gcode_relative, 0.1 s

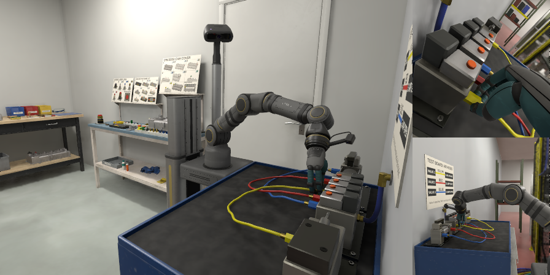R 588 -292 57, 18 -5 -98, -8 -100 4, 8, tips 10 29 104, 18 50 106, 3 49 105. Base. Camera 702 -948 324, -59 78 -20, 80 60 0

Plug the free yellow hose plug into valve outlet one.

G91 G1 X0.0 Y0.0 Z0.0 A0.0 B0.0 C0.0 S0.0
